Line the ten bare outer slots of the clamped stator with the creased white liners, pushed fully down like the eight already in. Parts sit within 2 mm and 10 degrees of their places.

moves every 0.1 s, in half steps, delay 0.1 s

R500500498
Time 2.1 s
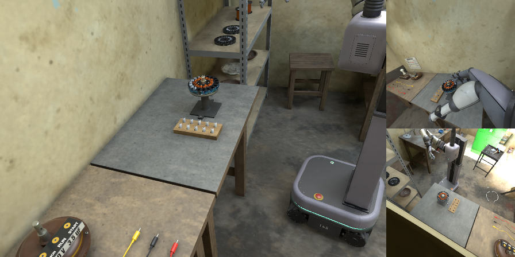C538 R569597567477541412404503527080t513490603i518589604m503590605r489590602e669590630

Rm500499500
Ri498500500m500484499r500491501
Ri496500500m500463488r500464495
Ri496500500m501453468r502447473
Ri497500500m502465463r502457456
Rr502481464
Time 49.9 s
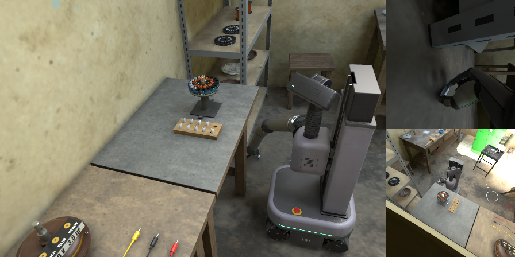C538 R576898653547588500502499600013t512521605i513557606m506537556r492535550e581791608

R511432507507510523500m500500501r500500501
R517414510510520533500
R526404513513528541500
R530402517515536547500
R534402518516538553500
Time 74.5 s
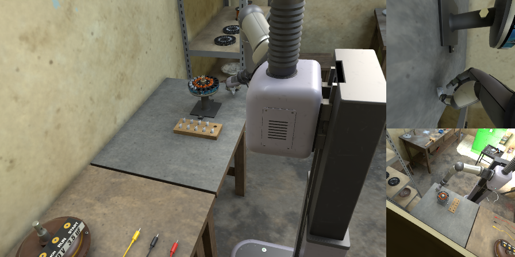C538 R524696563510581558402500518008t513525604i513554605m505536562r492534555e536591505

R498514498
R500508498
R500504498
hold
hold
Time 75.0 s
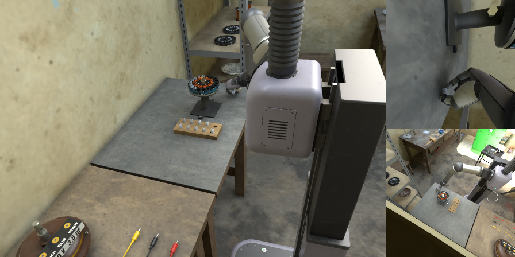C538 R524699563510581558402500518008t513525604i513554605m505536562r492534555e537594506

Rt500503500i500498500
Rt500504500i500497500
Rt500504500
Rt500504500i500497500
Rt500503500i500497500
Rt500503500
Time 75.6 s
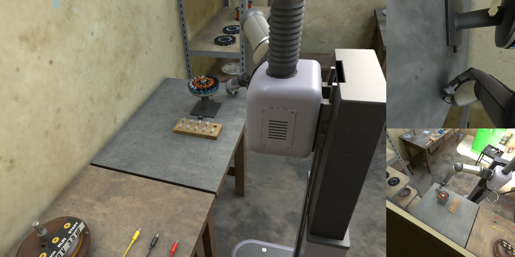C538 R524699563510581558402500518002t513529604i513551605m505536562r492534555e537594506

hold
Rt500503499i500497499
Rt500507498i501493498m500500498r500500498
Rt500504498i501495498m500500497
Rt501505498i501495498r500500497
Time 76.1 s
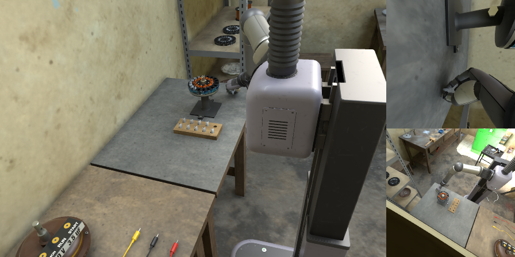C538 R524699563510581558402500518000t513531604i513550605m505536562r492534555e537594506

Ri501495499m500500497
Rr500500498
Rt500506499m500500497r500500498
Rr500500498
Ri500494498m500500498r500501498
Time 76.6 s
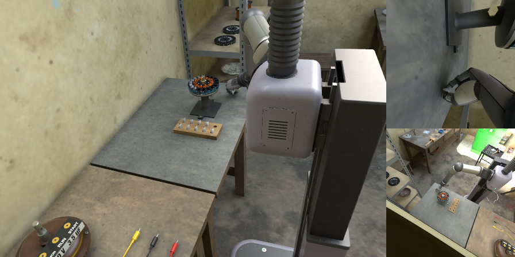C538 R524699563510581558402500518000t513531604i514549605m505537557r492534551e537594506

Rt501507498i501493498m500501498
R498488498r500501498
R498472498498502498500m500501498
R499446494486510502500t501508498i501493498r500501499
R503424488471524507500r500501499
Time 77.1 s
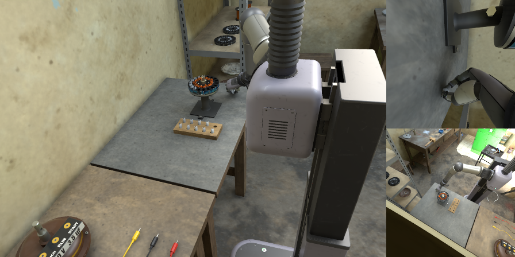C538 R524698563510581558402500518000t513531604i514549605m505538554r492535548e537593505

R505408477453540515500i501492497
R511402469442552521500
R514406462437560529500t501508497m500500499
R513414458436562536500
R507422455437564543500
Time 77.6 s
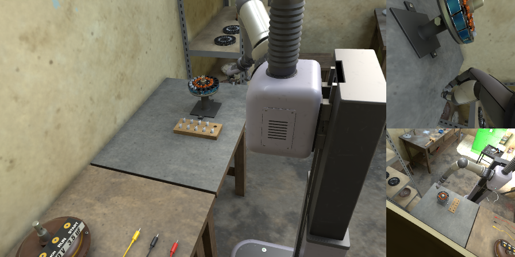C538 R525681557511596527410499543000t513531605i513549605m506538553r492536547e533576500

R501426452439564549500
R492430449444564553500
R484434447448564558500e503466477
R474438447455562564500e496472480
R462444450461562567500e492476481
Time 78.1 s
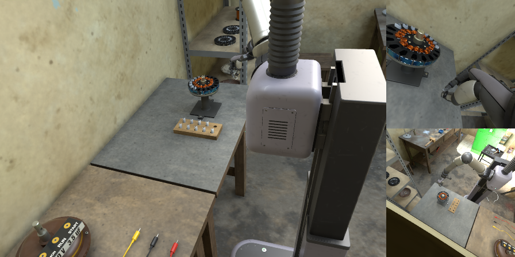C538 R524666547480597487439498579000t513532604i513549605m506538553r492536547e535565494

R451450455469558566500e484482484
R440460465477554563500e491488489
R437474473484546554500e485498496
R438490483489538546500e491508505
R449504492494528533500
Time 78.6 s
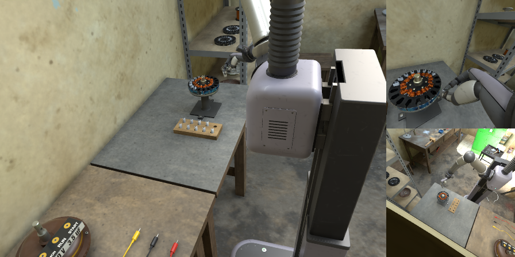C538 R513656538433573486477498597000t513532604i513549605m506538553r492536547e533561491

R463514496496518521500
R480516498
hold
R496504498
hold
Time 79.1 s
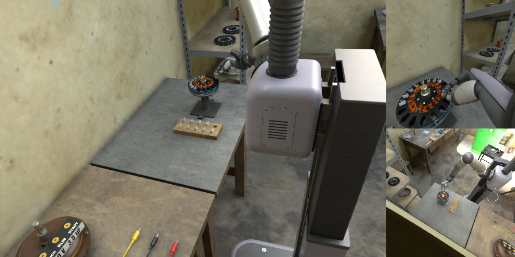C538 R505657538422562493490498599000t513532604i513549605m506538553r492536547e532564493

hold
hold
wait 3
R500502496500500504500
R499506494
R499508494498500504500
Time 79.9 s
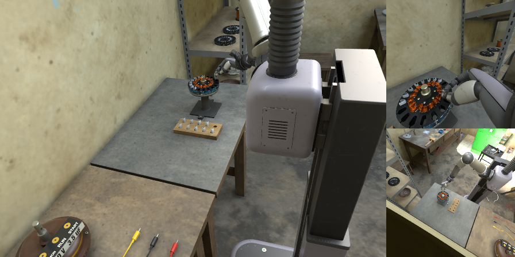C538 R505658537421561493490498599000t513532604i513549605m506538553r492536547e533564493

R500508496
R500508498500500502500
R500508498
R500506498
R500506498
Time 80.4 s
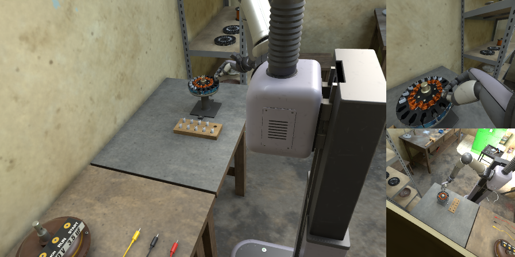C538 R505660537420560493490498599000t513532604i513549605m506538553r492536547e534566495

hold
R498504498
hold
hold
R500500498
hold
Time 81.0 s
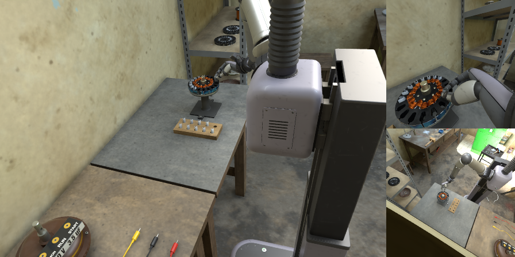C538 R505661537420559493490498599000t513532604i513549605m506538553r492536547e534567495

hold
R498502498
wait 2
R498502500t501506498i501494498
Rt500502499i500498499
R498500498t500499500i500501500
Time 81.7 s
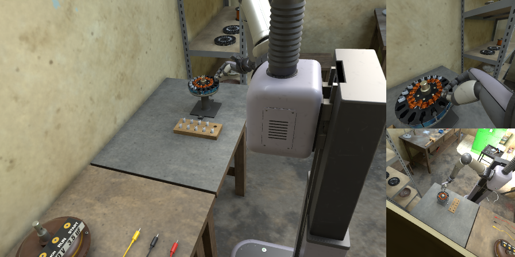C538 R505661537420559493490498599000t514532604i514549605m506538553r492536547e534568495

R498494498t500498500i500502500
R500488498t500497500i500503500
R498480496500496502500t500497500i500503500
R495476493502492504500t500496500i500502500m500500501r500500501
R491476489505486509500t499497500m500499504r500499504
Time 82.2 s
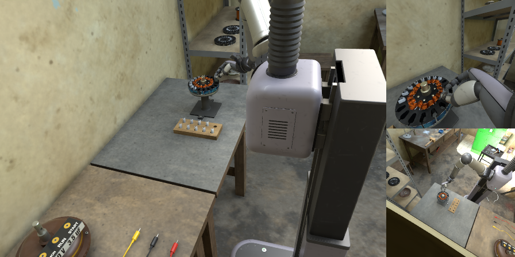C538 R505660537420559493490498599004t514528604i513553605m506538553r492536547e534567495

R486478487506480513500t499497500i499500500m500500505
R482482484506474519500i499500500m500499503r500499505
R478486482507468523500m500498504r500499504
R476490481507464525500m500499504r500499503
R474492481505464528500m500499503r500499502
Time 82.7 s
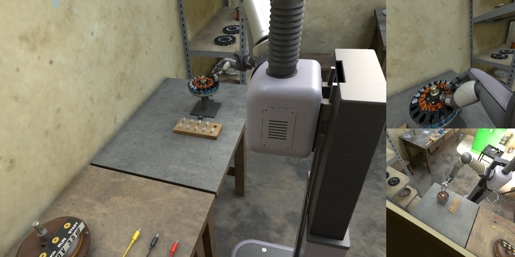C538 R502655534416552483476493597008t513525604i513554605m506536558r492534553e536568496

R478496480503466526500m500500502
R480502482502470522500m500501502
R486508485502480516500
R493512491
R496514496
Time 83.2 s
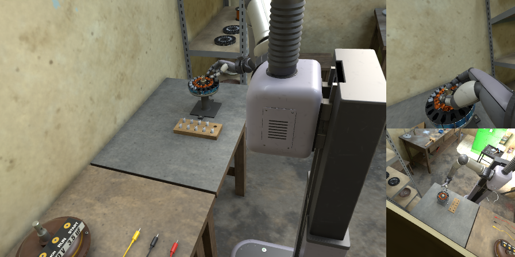C538 R497655531414538465456484589008t513525604i513554605m506536562r492533555e540576500

R498514498
R498516498
R500518498500500498500
hold
hold
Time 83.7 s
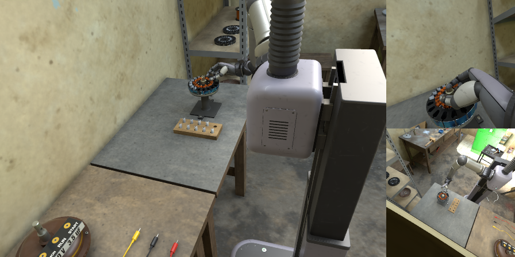C538 R497657530414537464455482588008t513525604i513554605m506537562r491533555e542578502

hold
Rr501501501
hold
hold
hold
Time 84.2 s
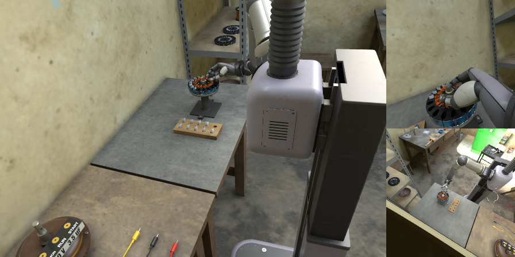C538 R496657530415538464455482587008t513525604i513554605m506537562r492534555e541579502

R502518500r500500501
R504524502
R504530502
R502534502
R500538500r501500502
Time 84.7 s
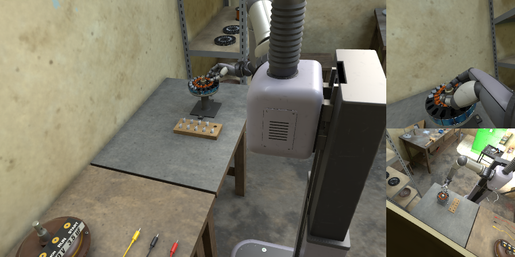C538 R497658530415538464455481587008t513525604i513554605m506537562r491534555e542580502

R498540500
Rr501499502
hold
hold
R500500498
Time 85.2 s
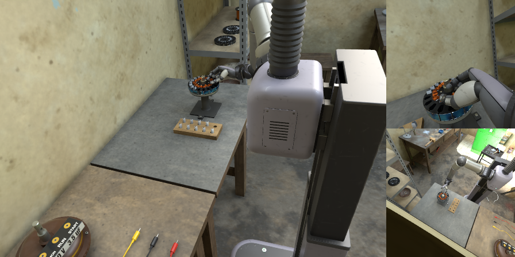C538 R497661530415538464455481587008t513525604i513554605m506537562r492533555e543582503

R507484491492496499500
R530478466493486495500
R555480431497474488500e488470487
R560502394500460482500r500501499e483478490
R546530374501452478500
